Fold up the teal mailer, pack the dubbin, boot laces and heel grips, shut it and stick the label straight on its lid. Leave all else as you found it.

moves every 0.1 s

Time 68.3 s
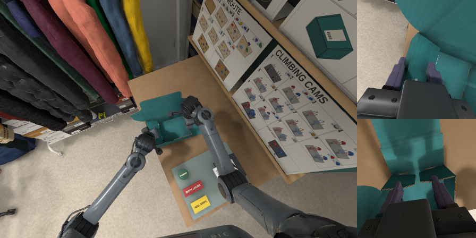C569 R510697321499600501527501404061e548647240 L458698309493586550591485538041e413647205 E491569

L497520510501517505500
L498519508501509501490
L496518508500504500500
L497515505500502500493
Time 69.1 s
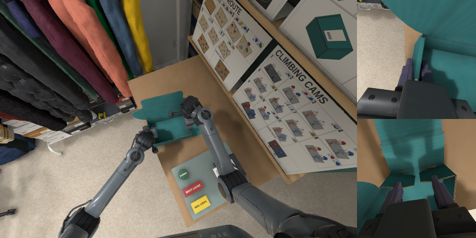C569 R510697321499600501526501404061e548647240 L456708314492586550597494525018e414647209 E491569

L495504499500500507491
L496503500500499503492
L497503500500499501492
L497503500500499501493
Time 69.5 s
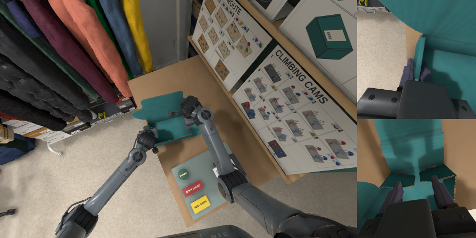C569 R510697321499600501526501404061e548647240 L455708314488586550597499525014e412646212 E491569

hold
hold
hold
hold
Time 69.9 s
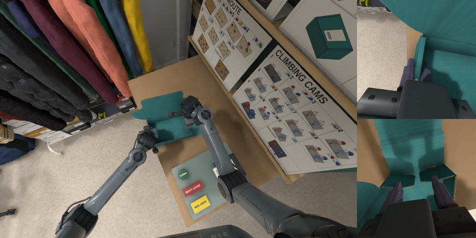C569 R510697321499600501526501404061e548647240 L455708314487586550597499526014e412646212 E491569

hold
hold
hold
L498508500500500501504
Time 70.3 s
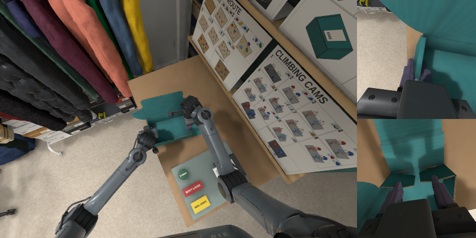C569 R510697321499600501526501404061e548647240 L455708314487586550597499525014e412646212 E491569

L498512500
L498516499
L499517498
L499517497
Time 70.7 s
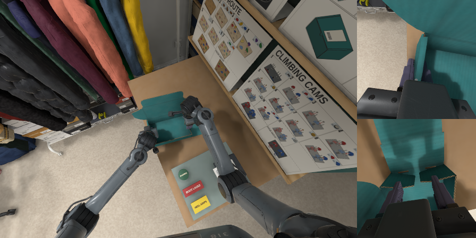C569 R510697321499600501526501404061e548647240 L454711314487586550597500526014e413646213 E491569

L499518498
L499518498
hold
L499515498
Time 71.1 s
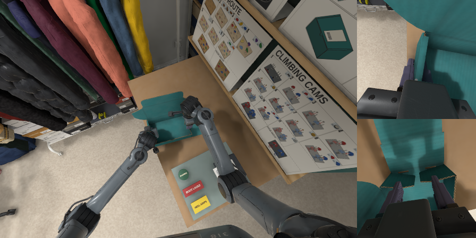C569 R510697321500600501526501404060e548647240 L455711314487586549597500526014e414646213 E491569

hold
hold
L499516498502500500526
hold
hold
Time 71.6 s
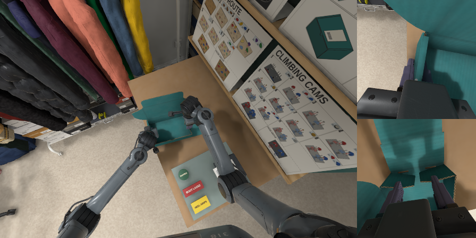C569 R510697321500600501527501404060e548647240 L455711314487586549597500526014e414646212 E491569

hold
hold
L498515498
L499509495
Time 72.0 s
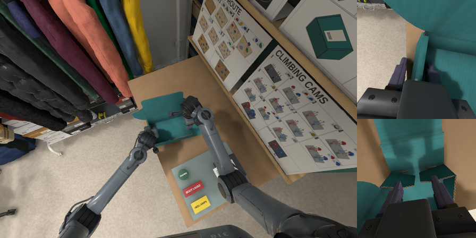C569 R510697321499600501527501404060e548647240 L455712314488587548597499526040e415646212 E491569

L500500490503500502500
L503486481
R502507497 L506471475e475490494
R502501497 L505459477e473488498
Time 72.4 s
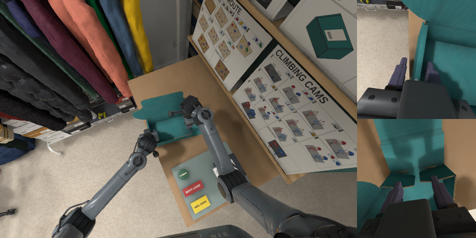C569 R510697321499600501527501404060e548647240 L456705307487586549597500525040e409645209 E491569

R505493497500499499491 L507458478e477489501
R517489502507490499500 L513462486497500499500e494496505
R530489508513480499476 L520467499494499499500e517505508
R537496509511473497500 L527481516491499498500e545515514
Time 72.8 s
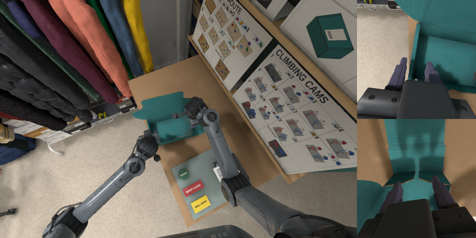C569 R517693322500599510541509409058e553648236 L461688302488588546597500525040e407644211 E491569

R535502509508470494466 L530499527488500497500
R531505510506470493500 L522520527488500497500
R530506509505470492482 L513536517489500497500
R530507507505469492500e530498506 L505545508490499497500
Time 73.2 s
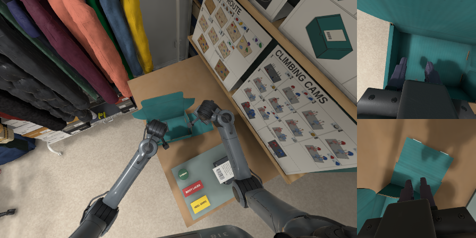C569 R532694326503598521578511438011e564649236 L471695311492595529597500525040e431649217 E491569

R530507508505469493495e536495508 L501544504492499498500
R529509510504470493500e540492510 L499535502495500499500
R526513509503470492495 L499523501497500499500
R524518509501469491500 L498515501
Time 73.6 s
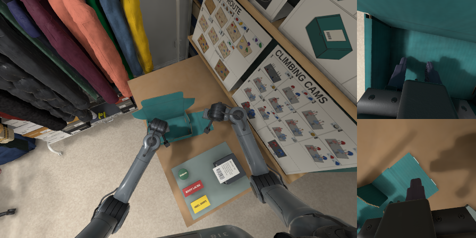C569 R543698329503596528597504476000e581646240 L472710313494598521597501525040e439649219 E491569

R522521510499470491500 L500510500
R518522509498474491500 L499508499
R514519507498478492500 L498509497
R509512504499487496500 L498510497
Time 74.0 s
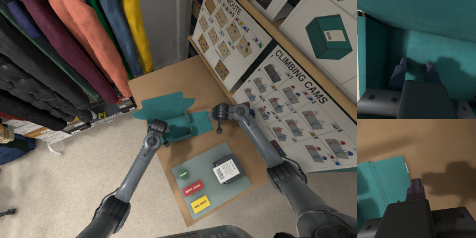C569 R552707333504596528598490518000e594639248 L472713313495598520597500526039e440649218 E491569

hold
R500501498500500500500
hold
R500501499
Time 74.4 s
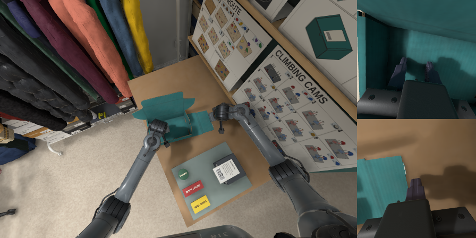C569 R553709334504596528596488526000e595638249 L472713313495598520597500526039e440649218 E491569

R500506500
R500510502500500499500
R499510501
R497508499500500501500
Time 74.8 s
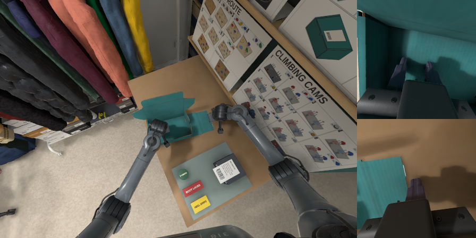C569 R553712334505596528596487526000e594638249 L472713313495598520597500526039e440649218 E491569

R495505498
R493502497
R492500497
R494500497
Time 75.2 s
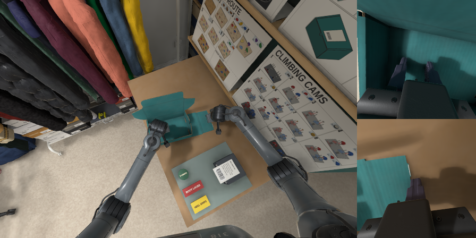C569 R550713334504596528596488525000e593638249 L472713313495598520597500526039e440649218 E491569

R497497498
R497493498
R496489498
R495487498
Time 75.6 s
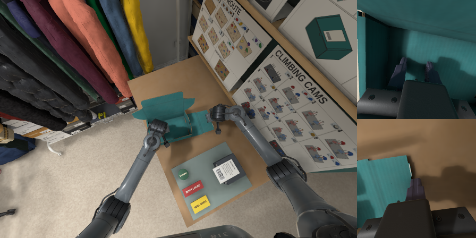C569 R550711334505596528596488525000e593639249 L472713313495598520597500526039e440649218 E491569

R492485497499499502500
R490483496499499504500
R487484495499500504500
R485486495499500504500e488504501
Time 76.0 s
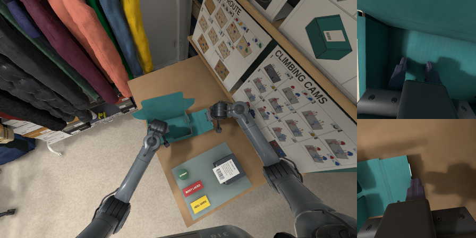C569 R547703333502596527596491526000e589640248 L472713313495598520597500526039e440649218 E491569

R482488494499500505500e488504501
R483490494498500506530
R489499496498500506500
R497510498499500504540
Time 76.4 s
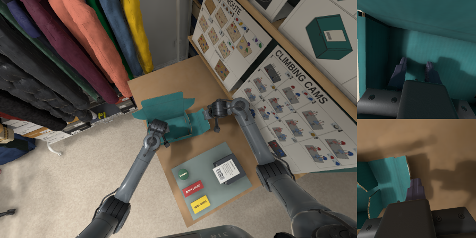C569 R542698332496597525597497526000e584642249 L472713313495598520597500526039e440649218 E491569

R505520500500500502540
R509526500500500502540
R507526499499500501540
R500524497499499501540
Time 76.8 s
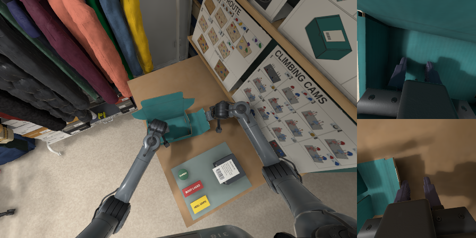C569 R546705333494597526597499525031e589640248 L471713313495598520597500526039e439649218 E491569

R490526494500499501535
R486529492
R489518496
R495501500
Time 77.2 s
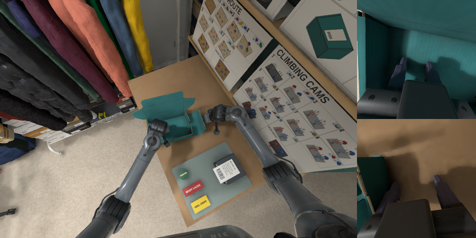C569 R544713332492597524596501526071e590641247 L472713313495598520597500526039e440649218 E491569

R492502497
R491500497
R491496500
R493492503501500500500
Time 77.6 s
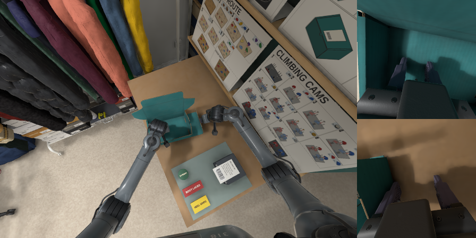C569 R542713332494597525597500526070e588641248 L472713313495598520597500526039e440649218 E491569

R492487503503500501500
R493486500505500502500
R495491499
hold
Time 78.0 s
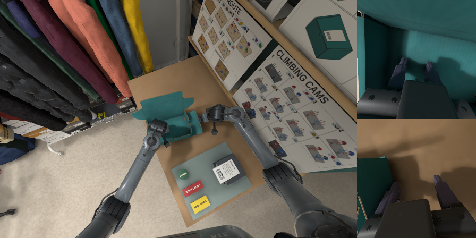C569 R540708333492595530596499527071e590641246 L471713313494598521597500526040e440649218 E491569

hold
hold
R494493498503501502500
R490486496506501503500
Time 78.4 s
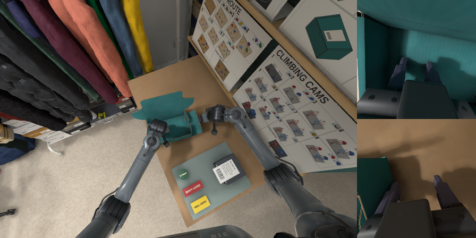C569 R539705332491594533597500526071e590641245 L471713313494598521596500526040e440649218 E491569

R486484495507500502500
R483486494507500502500
R480488493507500503500
R478491492507500503500
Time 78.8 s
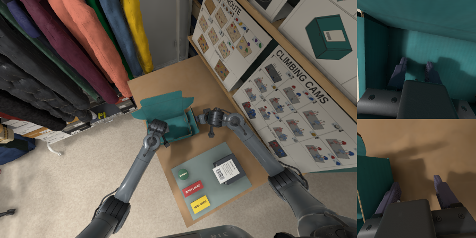C569 R533698331489590543597500526070e594641241 L471713313494598521596500526040e440649218 E491569

R477495492507500502500
R480498491505501502500
R491496491502509506500
R500493490498518510500
